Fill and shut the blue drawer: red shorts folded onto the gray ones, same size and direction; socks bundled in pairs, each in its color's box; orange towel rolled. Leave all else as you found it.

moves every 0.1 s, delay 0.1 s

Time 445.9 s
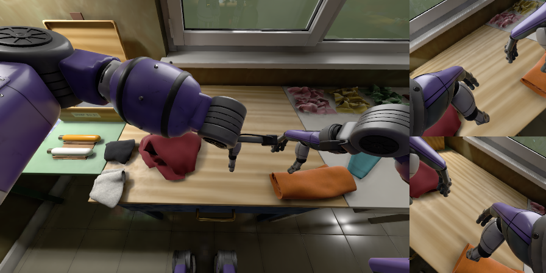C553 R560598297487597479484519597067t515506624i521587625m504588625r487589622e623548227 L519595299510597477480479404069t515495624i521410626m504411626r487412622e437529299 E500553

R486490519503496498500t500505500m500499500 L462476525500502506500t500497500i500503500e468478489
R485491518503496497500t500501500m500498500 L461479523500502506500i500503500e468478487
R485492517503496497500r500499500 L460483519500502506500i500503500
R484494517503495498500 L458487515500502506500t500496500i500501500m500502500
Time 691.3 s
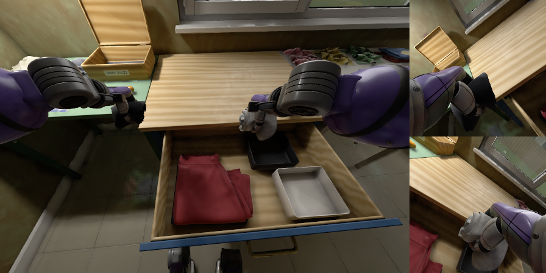C553 R538584320500600500501500600025t515525625i521565625m504566625r487560622e608541266 L438584332500600507502507400022t515478624i521440626m504441626r487446622e381536255 E500553

B500472498
B501470498
B501467498
B500465498
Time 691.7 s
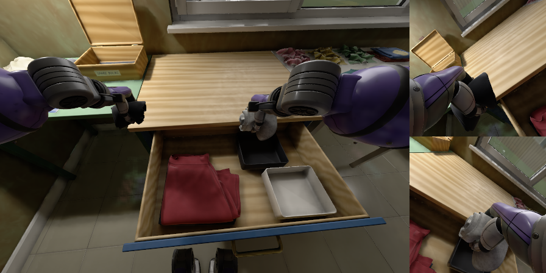C553 R538584320500600500500500600025t515525625i521565625m504566625r487560622e608541266 L438584332500600507503507400022t515478624i521440626m504441626r487446622e380536255 E500553

B500464497
B500463497
B501463498
B501464498
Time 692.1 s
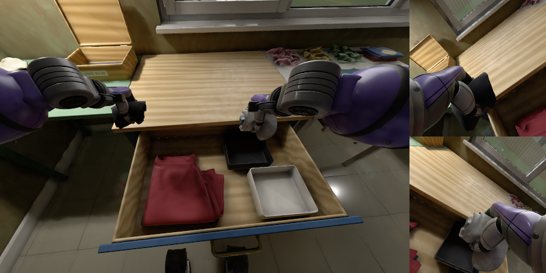C553 R538584320500600500500500600025t515525625i521565625m504566625r487560622e608541266 L438584332500600507503507400022t515478624i521440626m504441626r487446622e381536255 E500553

B500466498
B500469498
B500472498
B500476498
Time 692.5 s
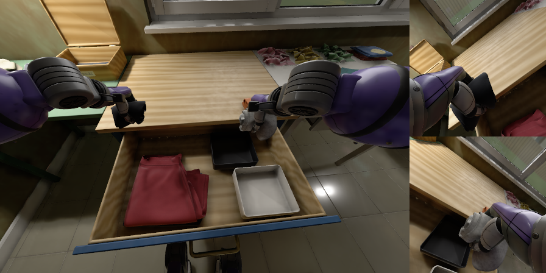C553 R538584320500600500500500600025t515525625i521565625m504566625r487560622e608541266 L438584332500600507503507400022t515478624i521440626m504441626r487446622e380536255 E500553

B501480499
B501484499
B500489499
B500494499
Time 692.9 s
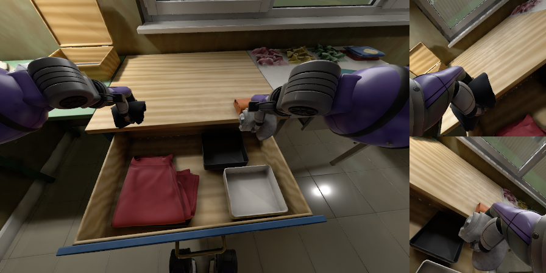C553 R538584320500600500500500600025t515525625i521565625m504566625r487560622e608541266 L438584332500600507503507400022t515478624i521440626m504441626r487446622e380536255 E500553

hold
hold
B500499500
B500498500
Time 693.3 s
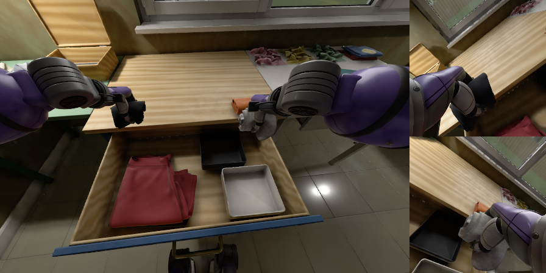C553 R538584320500600500500500600025t515525625i521565625m504566625r487560622e608541266 L438584332500600507503507400022t515478624i521440626m504441626r487446622e381536255 E500553

B500497500
B500496500
B500496500
B500496500
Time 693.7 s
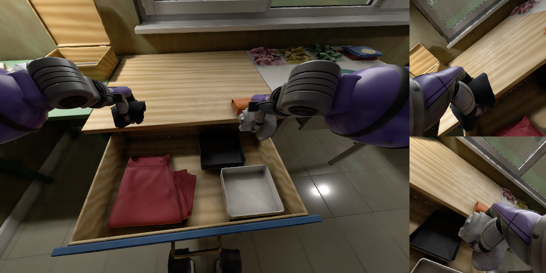C553 R538584320500600500500500600025t515525625i521565625m504566625r487560622e608541266 L438584332500600507503507400022t515478624i521440626m504441626r487446622e381536255 E500553

B500495500
B500495500
B500494499
B500493499
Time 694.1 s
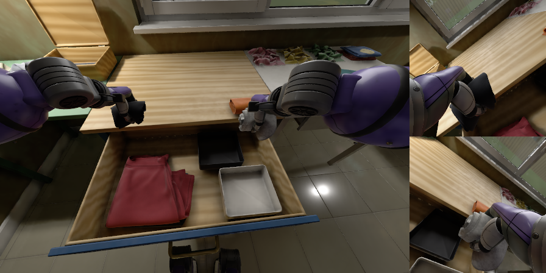C553 R538584320500600500500500600025t515525625i521565625m504566625r487560622e608541266 L438584332500600507503507400022t515478624i521440626m504441626r487446622e380536255 E500553

B500493500
B500493500
B500492499
B500492499
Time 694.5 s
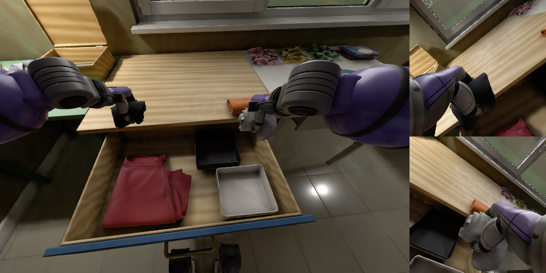C553 R538584320500600500500500600025t515525625i521565625m504566625r487560622e608541266 L438584332500600507503507400022t515478624i521440626m504441626r487446622e380536255 E500553

B500491500
B500491500
B500491499
B500490499
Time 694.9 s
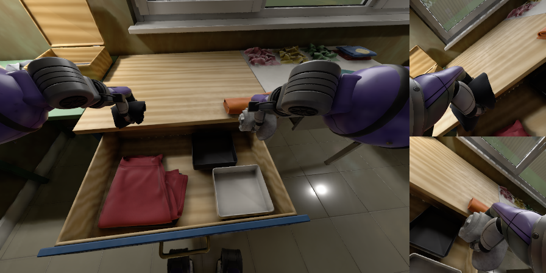C553 R538584320500600500500500600025t515525625i521565625m504566625r487560622e608541266 L438584332500600507503507400022t515478624i521440626m504441626r487446622e380536255 E500553

B500490499
B500490499
B501490500
B501489500
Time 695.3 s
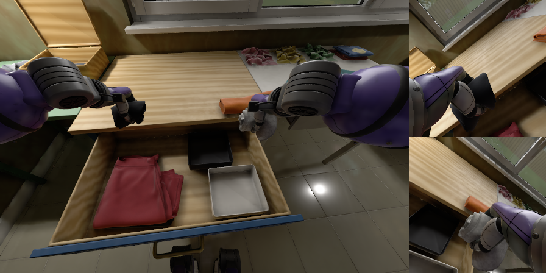C553 R538584320500600500500500600025t515525625i521565625m504566625r487560622e608541266 L438584332500600507503507400022t515478624i521440626m504441626r487446622e380536255 E500553

B500489499
B500489499
B500489499
B500489499
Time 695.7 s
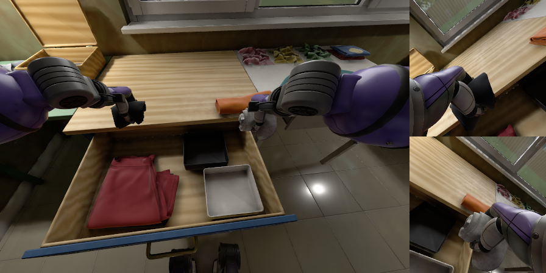C553 R538584320500600500500500600025t515525625i521565625m504566625r487560622e608541266 L438584332500600507503507400022t515478624i521440626m504441626r487446622e380536255 E500553

B500489499
B500489500
B500489500
B500490499
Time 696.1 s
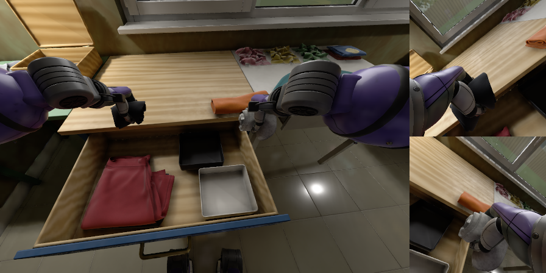C553 R538584320500600500500500600025t515525625i521565625m504566625r487560622e608541266 L438584332500600507503507400022t515478624i521440626m504441626r487446622e380536255 E500553

B500490499
B500490499
B500490500
B500490500
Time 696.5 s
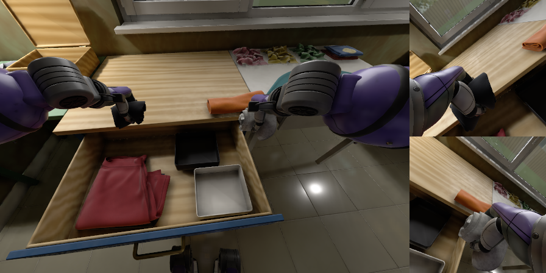C553 R538584320500600500500500600025t515525625i521565625m504566625r487560622e608541266 L438584332500600507503507400022t515478624i521440626m504441626r487446622e380536255 E500553

B501490499
B501491499
B500491499
B500491500
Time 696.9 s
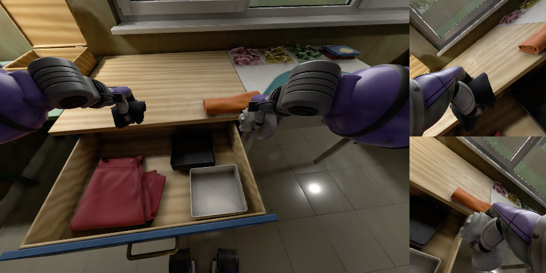C553 R538584320500600500500500600025t515525625i521565625m504566625r487560622e608541266 L438584332500600507503507400022t516478624i521440626m504441626r487446622e380536255 E500553

B500492500
B500493499
B500493499
B500493500
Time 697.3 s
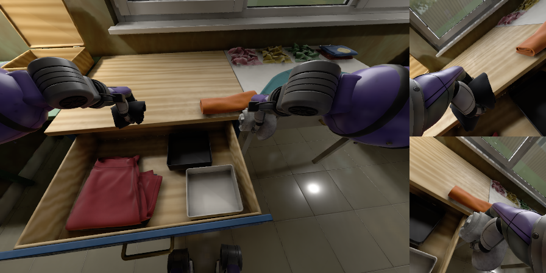C553 R538584320500600500500500600025t515525625i521565625m504566625r487560622e608541266 L438584332500600507503507400022t516478624i521440626m504441626r487446622e380536255 E500553

B500494500
B500495500
B500495499
B500496499
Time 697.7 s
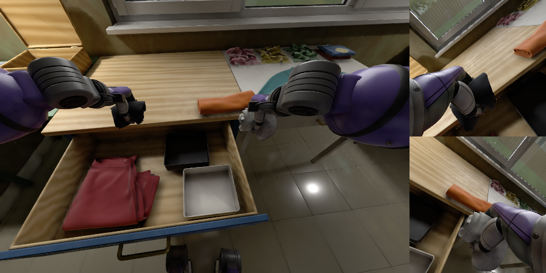C553 R538584320500600500500500600025t515525625i521565625m504566625r487560622e608541266 L438584332500600507503507400022t516478624i521440626m504441626r487446622e380536255 E500553

B500496500
B500497500
B500497500
hold
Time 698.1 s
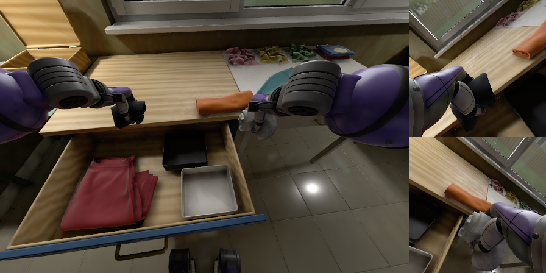C553 R538584320500600500500500600025t515525625i521565625m504566625r487560622e608541266 L438584332500600507503507400022t516478624i521440626m504441626r487446622e380536255 E500553

hold
B500499500
B500497500
B500491499
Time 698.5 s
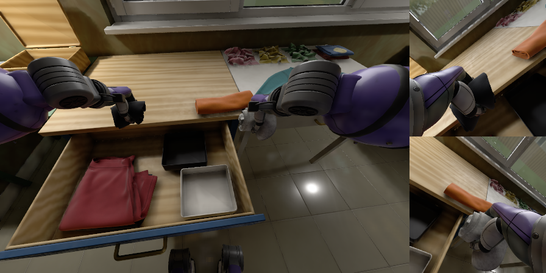C553 R538584320500600500500500600025t515525625i521565625m504566625r487560622e608541266 L438584332500600507503507400022t516478624i521440626m504441626r487446622e381536255 E500553

B500485499
B500484499
B500490499
hold
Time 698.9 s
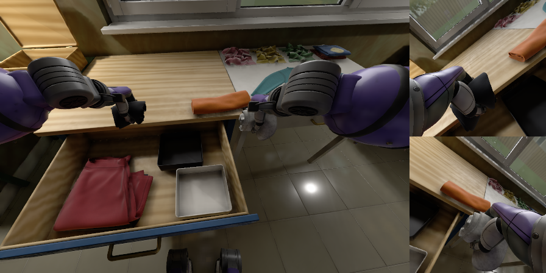C553 R538584320500600500500500600025t515525625i521565625m504566625r487560622e608541266 L438584332500600507503507400022t516478624i521440626m504441626r487446622e380536255 E500553

hold
hold
hold
hold
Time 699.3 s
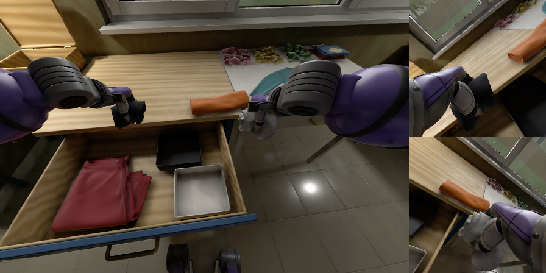C553 R538584320500600500500500600025t515525625i521565625m504566625r487560622e608541266 L438584332500600507503507400022t516478624i521440626m504441626r487446622e381536255 E500553

hold
R498500499
R490501494499499500500
R480502488498498500500
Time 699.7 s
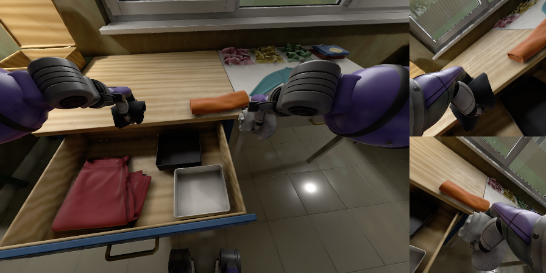C553 R538584320500600500501500600025t515525625i521565625m504566625r487560622e608541266 L438584332500600507503507400022t516478624i521440626m504441626r487446622e381536255 E500553

R471505483497498500500
R466507480496498499500
R466510479496497499500
R467513479496497500500e474508520
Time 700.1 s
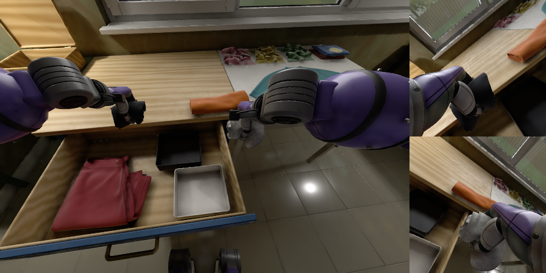C553 R526586313500600496498504600025t515525625i521565625m504566625r487560622e601544274 L438584332500600507503507400022t516478624i521440626m504441626r487446622e380536255 E500553

R468515479496497500500
R471516481496497500500
R473517482496497500500
R475518483496498500500
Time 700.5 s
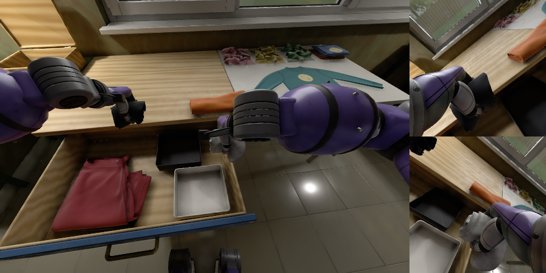C553 R512592304501600490493510599025t515525625i521565625m504566625r487560622e589549281 L438584332500600507503507400022t516478624i521440626m504441626r487446622e381536255 E500553

R477520483497498500500
R479523484498498500500
R481526485498498500500e481516502
R482530485e482517501
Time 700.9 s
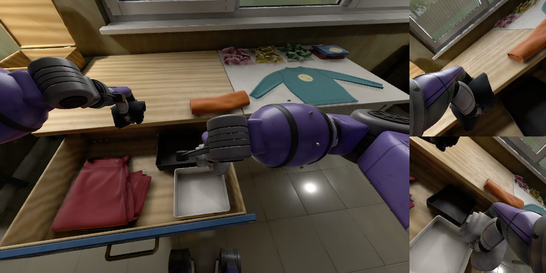C553 R502601297502599486490514598025t515525625i521565625m504566625r487560622e579556285 L438584332500600507503507400022t516478624i521440626m504441626r487446622e381536255 E500553

R483534485499499500500e483520498
R485535486498499500500e486521495
R489530490e490517494
R493522493e494512495
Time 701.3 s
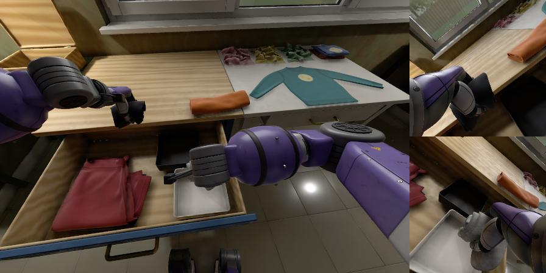C553 R495615290502599483488517598025t515525625i521565625m504566625r487560622e572565284 L438584332500600507503507400022t516478624i521440626m504441626r487446622e381536255 E500553

R497511496
hold
hold
hold
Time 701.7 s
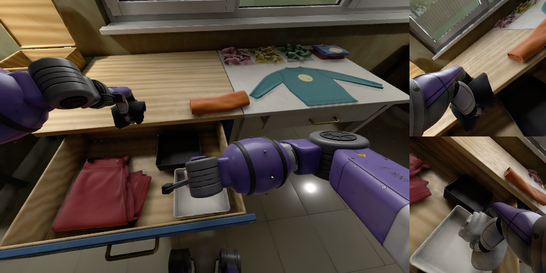C553 R493622288502599483488517598025t515525625i521565625m504566625r487560622e570568283 L438584332500600507503507400022t516478624i521440626m504441626r487446622e380536255 E500553

hold
R500501500
R500507500
R500515499
R501522497501500500500
R501526496502500500500
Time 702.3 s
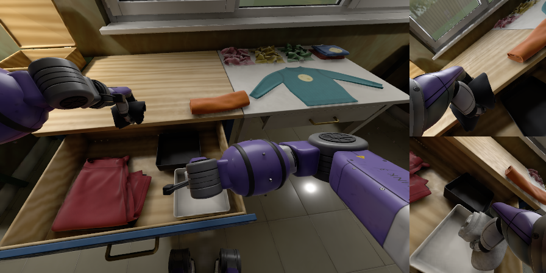C553 R493625288502599483488517598025t515525625i521565625m504566625r487560622e570570282 L438584332500600507503507400022t516478624i521440626m504441626r487446622e380536255 E500553

R501527497502500500500e500510493
R500527496502499501500e499509494
R500528496502500501500e499511493
R500528497
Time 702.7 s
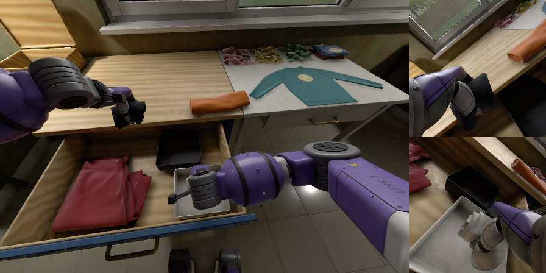C553 R493636287502599486487514598025t515525625i521565625m504566625r487560622e570574279 L438584332500600507503507400022t516478624i521440626m504441626r487446622e380536255 E500553

R500522498501500500500
R500515498
R500508498501500500500
hold
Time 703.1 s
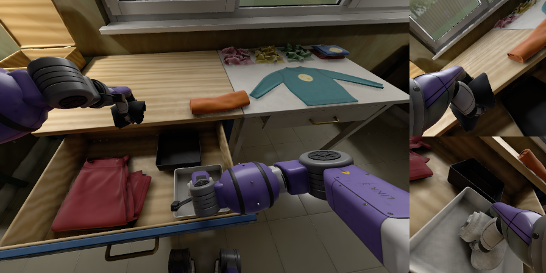C553 R493646286502599487488513598025t515525625i521565625m504566625r487560622e569578276 L438584332500600507503507400022t516478624i521440626m504441626r487446622e380536255 E500553

hold
hold
Rt500501500
Rt500493502i501508503m500509502r500510502
R500501500t500477501i501523503m500524502r500527503
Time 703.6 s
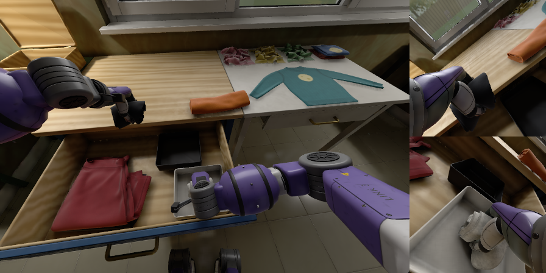C553 R493646286502599488488512599026t515524625i520565625m504566625r487561622e569579275 L438584332500600507503507400022t516478624i521440626m504441626r487446622e380536255 E500553

Rt500471499i500533501m500530501r501533501
R501503501t500475498i500536498m500531499r501531497
Ri500533495m500525498
Ri500520494m500520497
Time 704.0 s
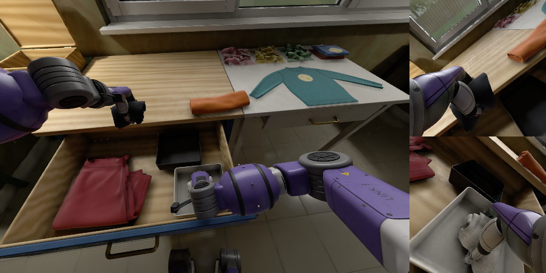C553 R493645286501599489488511599088t515493625i521599626m504593626r488599623e569579276 L438584332500600507503507400022t516478624i521440626m504441626r487446622e380536255 E500553

Ri500502499m499518497
Ri500495502m499514498
R501503500
R501502500m500505501
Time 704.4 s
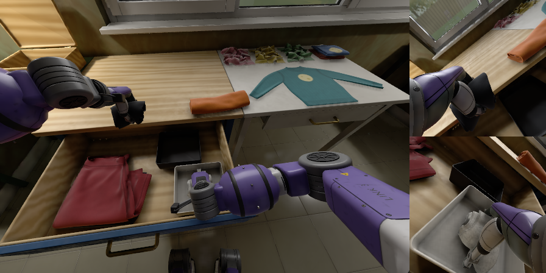C553 R493646286502599489488511599096t515491624i521605624m504610623r488604622e569579275 L438584332500600507503507400022t516478624i521440626m504441626r487446622e380536255 E500553

Rm500501501
R501501500m500499502
Rm500497502
R501501501m500495502
R501501500m500494502
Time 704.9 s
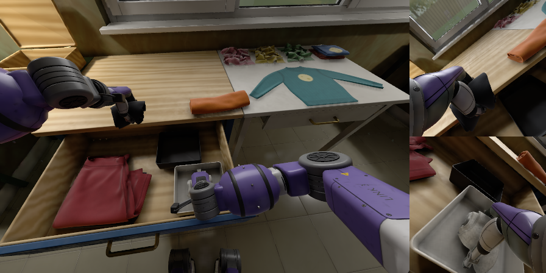C553 R493645286502599489488511599096t515491624i521604625m504612624r488604622e569579275 L438584332500600507503507400022t516478624i521440626m504441626r487446622e380536255 E500553

R501500500m500493501
R501500499m500492501
Rm500493501
R500500499m500495501
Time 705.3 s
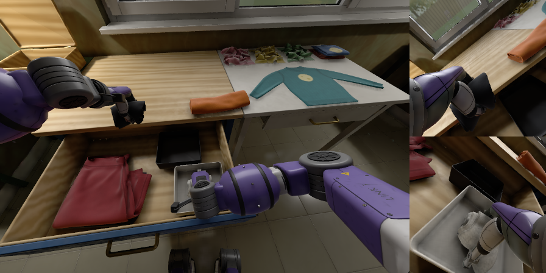C553 R493645286502599489488512599096t515491624i521603625m504606625r488604622e569579275 L438584332500600507503507400022t516478624i521440626m504441626r487446622e380536255 E500553

R500499500m500496501
Rm500496501
R500500500
Rm500501500
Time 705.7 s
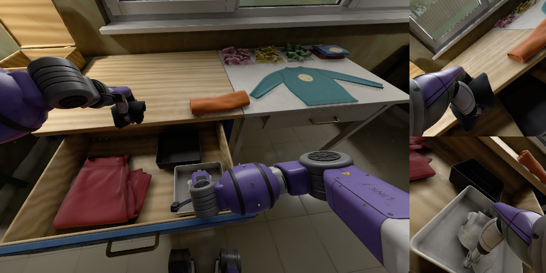C553 R493645286502599488488512599096t515490624i521603625m504601626r488604622e569578276 L438584332500600507503507400022t516478624i521440626m504441626r487446622e380536255 E500553

hold
R500499500m500502499
R500494500
R500486500e502493505
R500480500m500501500e502491507
R500476500e502491507
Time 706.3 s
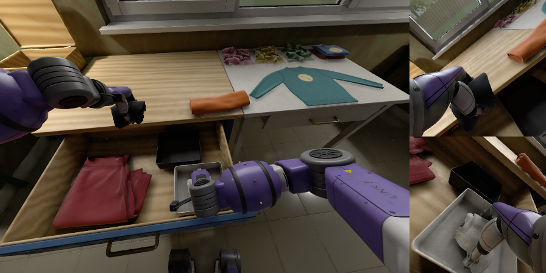C553 R493641286502599488488512598096t515490624i521603625m504603625r488604622e570577276 L438584332500600507503507400022t516478624i521440626m504441626r487446622e380536255 E500553

R500473500e502490507
R501473501e501489507
R501475502499500500500e501489507
R501473503498500500500
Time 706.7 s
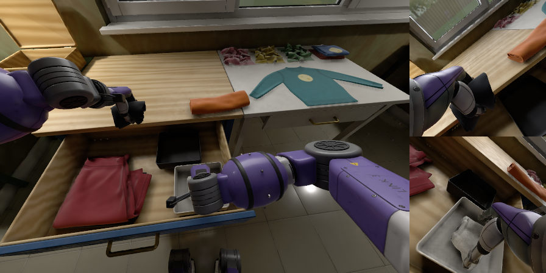C553 R493630286501599488488512598096t515490624i521603625m504604625r488604622e570573279 L438584332500600507503507400022t516478624i521440626m504441626r487446622e380536255 E500553

R501473504
R502475504498500499500
R502479504
R501485503
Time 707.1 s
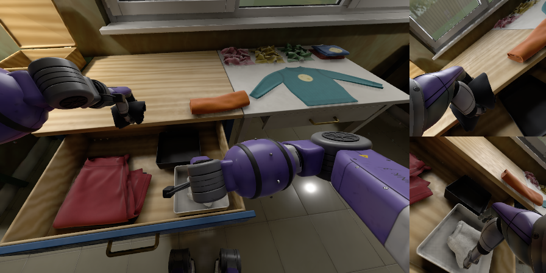C553 R494618287502599485488515598096t515490624i521603625m504604625r488604622e571568282 L438584332500600507503507400022t516478624i521440626m504441626r487446622e380536255 E500553

R500493502
R500498500
hold
hold
hold
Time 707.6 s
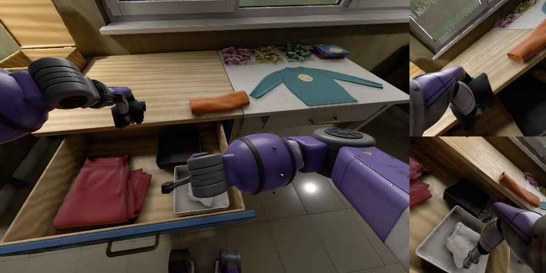C553 R494615288502599485488515598096t515490624i521603625m504604625r488604622e571567283 L438584332500600507503507400022t516478624i521440626m504441626r487446622e380536255 E500553

R505492505500500501500t500497499i500503499m500503500r500504500 L501500500
R512482510501499502500t500491496i500508496m500509497r500509497e516485502 L502501499500499500500
R517475516503499502500t500490495i500509495m500509496r500509496e523479502 L505502499499498500500
R521471519503499502500i500507496e527477498 L506502499499498500500
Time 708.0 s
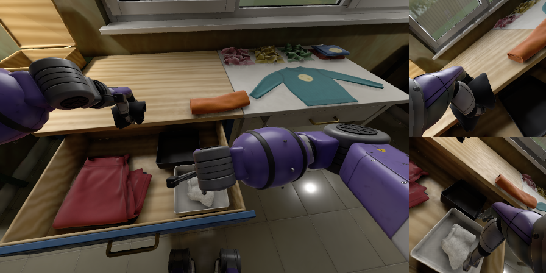C553 R498610291501599486487514598096t515485622i521607624m504610624r488610620e575564283 L438584332500600507504507400022t516478624i521440626m504441626r487446622e381536255 E500553

R522472522503499503500t500498499i500505497e529478494 L507503499499498500500
R522475523503499503500t502500500 L508505499499497500500
R521479524503499502500t502500500i500504497 L509505500
R521483525503499502500t500500499 L510505500499499501500
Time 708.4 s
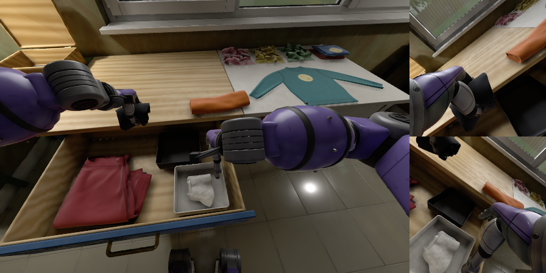C553 R507599300497600491485509598096t516481620i520609623m504613621r488614618e587554281 L442586332500600506507506400022t516478624i521440626m504441626r487447622e382537258 E500553

R522486528503498503500 L513507500
R523488530502498503500i501504497 L516508501
R524488532502498503500i501504497 L518509502
R524489533503498502500i501504497e518486487 L519511502
